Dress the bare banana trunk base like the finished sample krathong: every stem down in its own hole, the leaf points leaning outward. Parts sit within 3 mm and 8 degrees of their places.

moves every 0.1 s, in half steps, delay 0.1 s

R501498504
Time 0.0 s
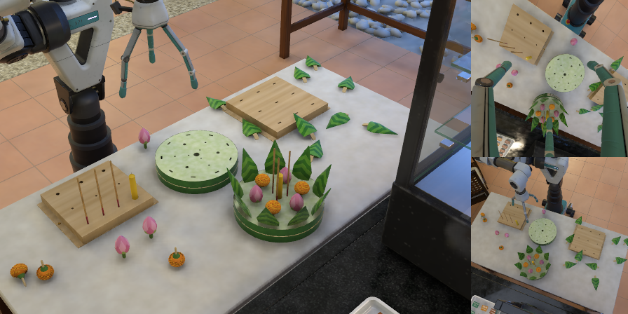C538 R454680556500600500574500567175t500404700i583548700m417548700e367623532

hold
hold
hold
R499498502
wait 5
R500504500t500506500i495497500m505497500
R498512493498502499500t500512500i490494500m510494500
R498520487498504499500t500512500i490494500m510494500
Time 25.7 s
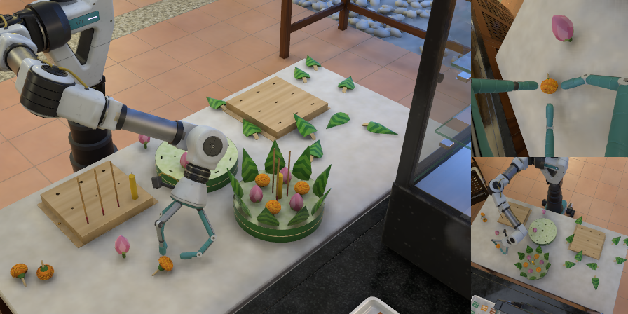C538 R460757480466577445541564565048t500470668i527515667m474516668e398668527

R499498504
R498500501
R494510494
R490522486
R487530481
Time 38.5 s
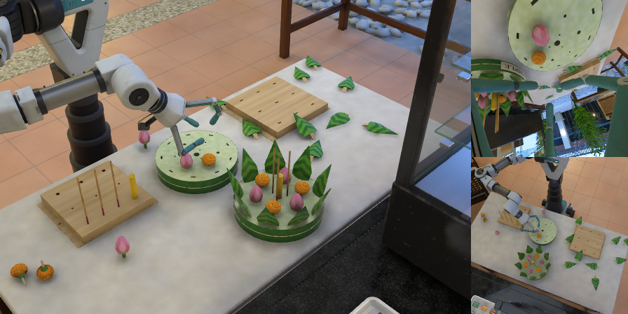C538 R484723564555573541512444582046t500470668i525515667m475515668e354677517

R499444502e496466511
R501446504e497468510
R501450504e497470510
R501450504e497470510
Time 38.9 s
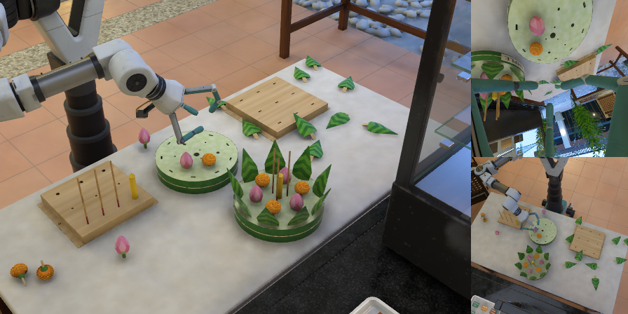C538 R484714564555573541512444582046t500470668i525515667m475515668e354672519

R499450502e497468510
R501448502e497468510
R501448502e500468508
R501450502e500470508
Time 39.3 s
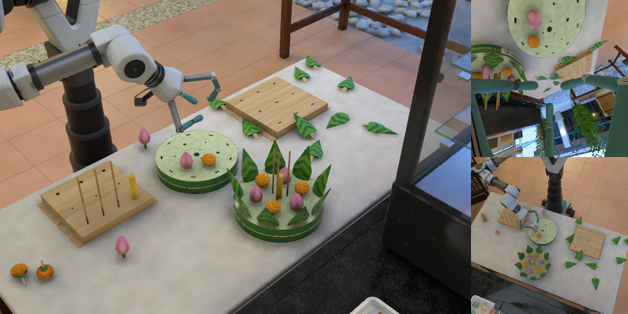C538 R484705564555573541512444582046t500470668i525515667m475515668e354666520

R499450504e500472508
R499450504e500474508
R499454504e500478508
R501460502e501482511
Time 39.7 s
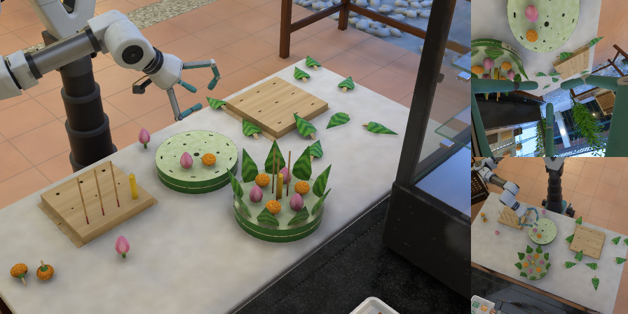C538 R483696564555573541512444582046t500470668i525515667m475515668e355661522

R501474502e501492511
Re499504510
hold
R501496502500500500500
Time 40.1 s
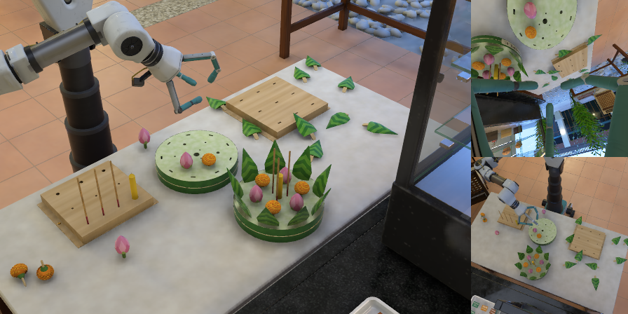C538 R484694564555573541513444582046t500470668i525515667m475515668e355661523

hold
hold
R481500488500504506500t500504500i497498501m503498500
R461504469500508513500t500505500i496498501m504497500
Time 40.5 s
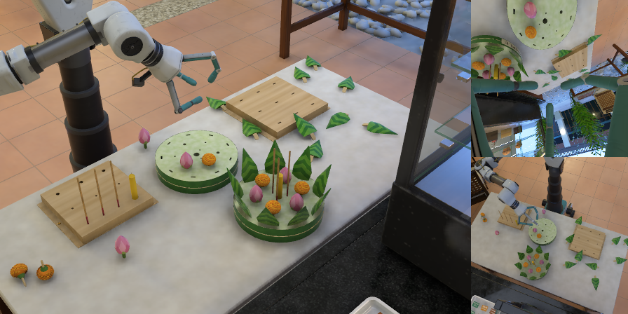C538 R483694563554573541513444582045t500471668i525514667m475515668e355661523

R435508445500514519500t500505500i496497500m504497500
R419510429501516523500t500505500i495497500m504497500
R409510420502520528500t500505500i495497500m504498500
R406510417501522532500t500505500i495498500m504498500
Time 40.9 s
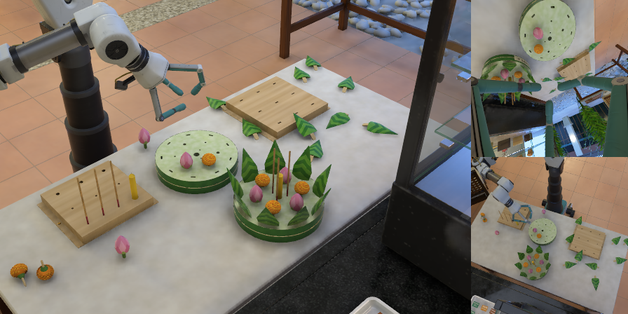C538 R470696551548579537528446580030t500478668i519511668m481511668e345657522

R404508416500524534500t500505500i495497500m504498500e446462492
R404506418498524533500t500505500i496497500m504498500e445460494
R406506417496526532500t500505500i496497500m504498500
R406506419496528534500t500505500i495497500m504497500
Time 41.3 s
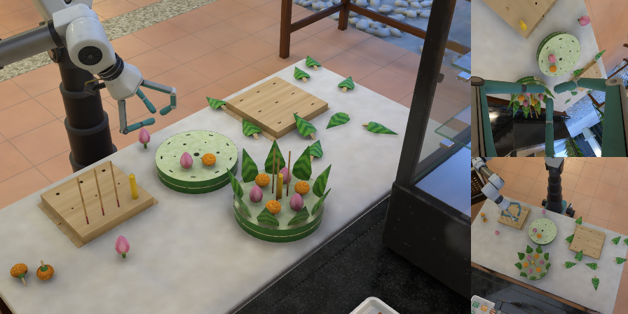C538 R453698535537588530549454574018t500485668i513507668m486508667e336651520

R407508419496528534500t500505500i495498500m504497500
R407510419494530534500t500505500i495498500m504498500
R407514419492530533500t500505500i495497500m504498500
R407520419491530531500t500505500i496497500m504498500
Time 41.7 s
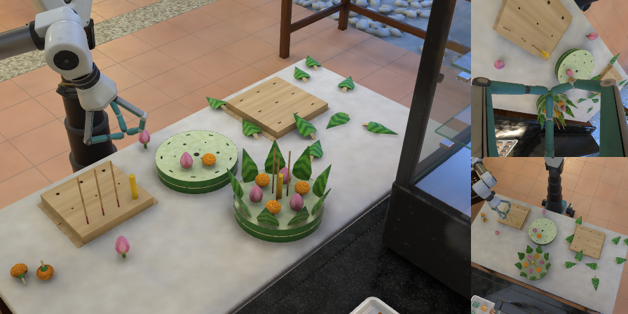C538 R436701520524595522569468564004t500492668i507504668m491505667e329647520

R409528420491530531500t500505500i496497500m504498500
R411534421489530528500t500504500m504498500e472490504
R413544423489530528500i497498499m504497500e471496506
R414552426488528526500t500503498i497498498m502498499e475498505
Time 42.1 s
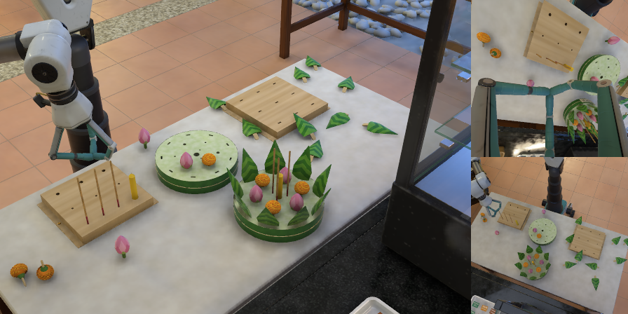C538 R419708505510599513584484551000t500495669i505503669m494503668e324645521

R415564428487526523500t500504497i495497497m503498497
R419572429487526521500
R422580432488524519500
R424588435488522519500t500504498
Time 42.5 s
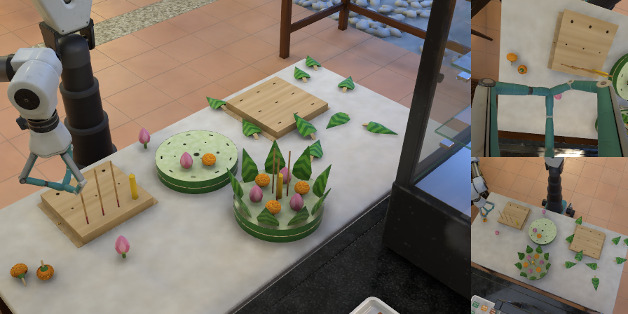C538 R404720491499600506593499538000t500495668i504503668m494503667e320647522

R427594438487520517500
R430598441487520515500
R437602445488518513500m504498498
R446602452488514511500
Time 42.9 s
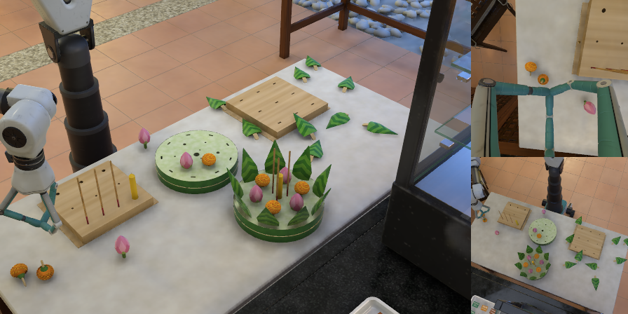C538 R391737479490599500596510526000t500495668i504503668m494504667e319652524

R462592467491510508500t500503497i496497497e509528505
R478574483e510522503
R490544497t500503498i496498498
Rt500503498
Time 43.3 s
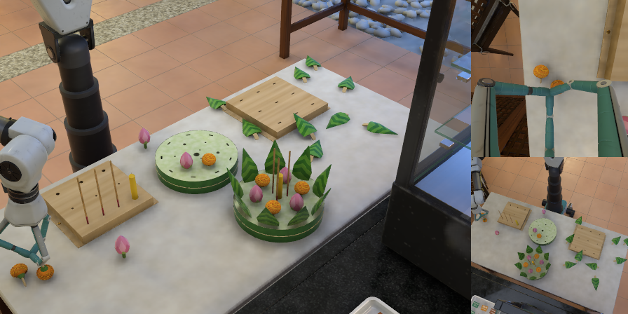C538 R385752474486599498597514521000t500495667i504503668m494504667e320656524

hold
R501496502
Ri497498498
R501498502
R501506502
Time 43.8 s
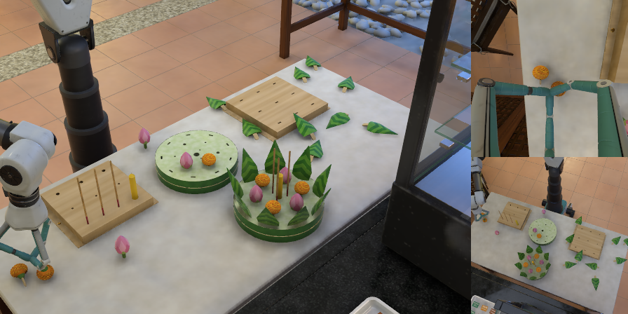C538 R386753474486599497597514521000t500495667i504503668m494504667e320657525

R502514501t500502498
R502522501
R504522501
R508516502
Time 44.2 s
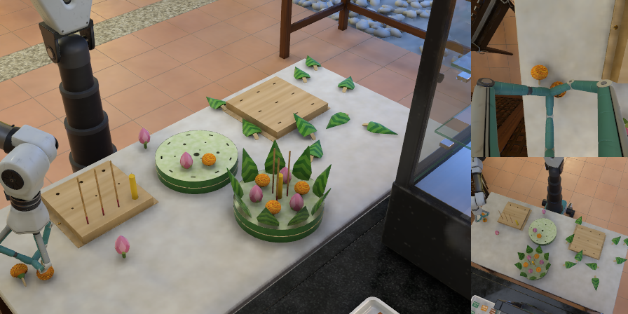C538 R386756474486599497597514521000t500495667i504503668m495503667e321658525

R515508505498500501500i497499498
R523502507498500506500
R527498508496500511500
R529496509495500515500
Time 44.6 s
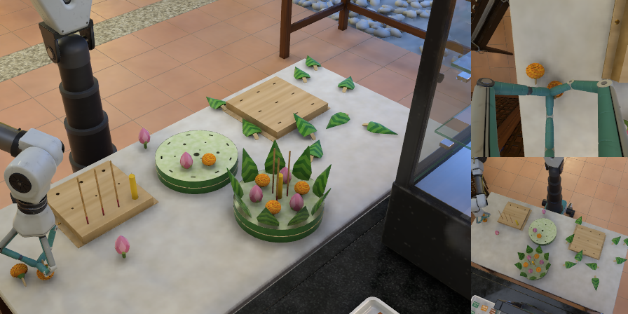C538 R389757474484599497596517521000t500495667i505503668m495503667e326660524

R529496509495500517500
R529496509497500518500
R529496509497500518500
R529498509497500518500m503498499
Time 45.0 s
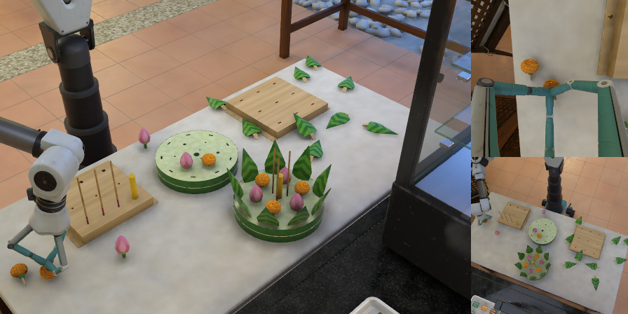C538 R393757475474596494594527521000t500495667i504504668m495503667e335662523

R528502511494500519500
R526504510494500519500
R527506508494500519500
R527508508496500520500
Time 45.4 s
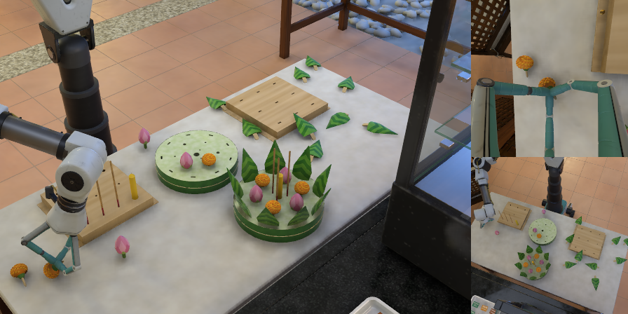C538 R397758476463592492590538520000t500495667i504504668m495503667e346664524

R527508508497500518500
R525512508497500518500
R521514506495500515500
R519516508496500511500
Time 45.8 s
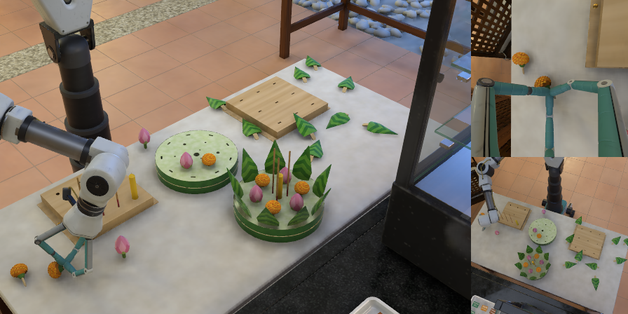C538 R401760477453588490586548519000t500495667i504504668m495503667e358667526

R515518507
R513520506
R511520505
R507514504
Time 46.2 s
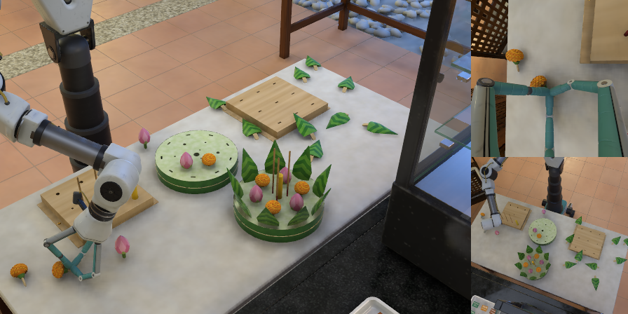C538 R403764478451586490584550518000t500495667i504504668m495503667e363669528

R503502505
R499482504t500505497i494496497m505497497
R499464504t500507496i492495495m508495495
R499450502t500507496
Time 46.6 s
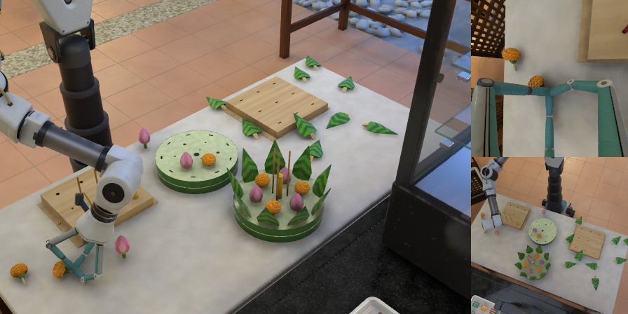C538 R404763478451587489585550519000t500495667i504503668m495503667e363669528

R501450502t500507496i492495495e489474488
R501464502
R499480504
Rt500505498i494496497m505497497
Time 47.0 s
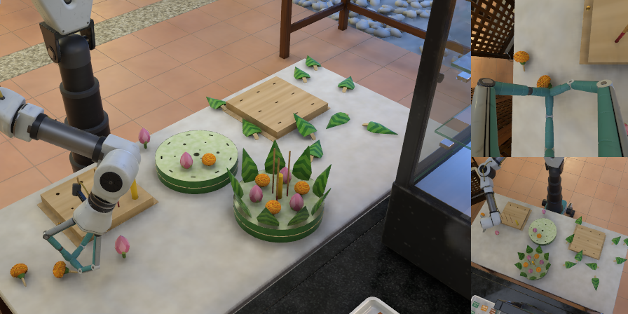C538 R404756478451587489585550519000t500496667i504503667m495503667e361665526

Rt500503499i496498498m503499499
Rm502499499
Rt500503498i497498498
hold
hold
R501496504
Rt500502498
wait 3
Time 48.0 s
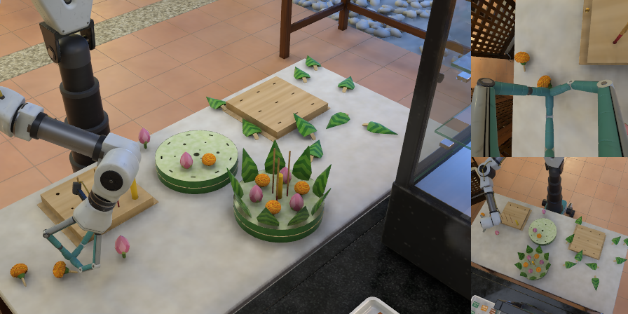C538 R404756478451587490585550519000t500495667i504504668m494503667e361665526

R496490501492516491500t500500499i499499499m501500499
R492482500485534481500t500489500i509505500m492505500
R484474499476558470500t500480501i519511501m483510501
R479470500474574463500t500477501i521512501m481511501
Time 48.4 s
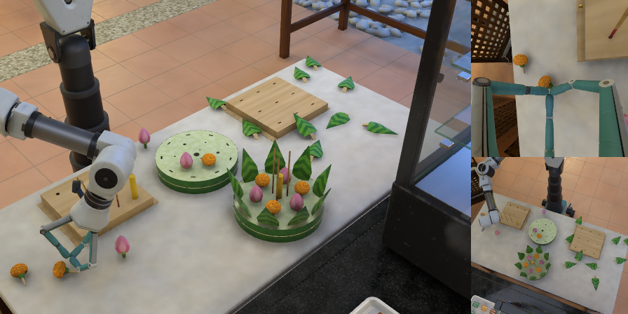C538 R403754478458590491590543500020t500483667i514509668m486508668e354665524

R480468498473586458500i513508500
R482472499477590458500i505503499e404490498
R482474499482594457500t500499500i501500499
R482480499488596459500
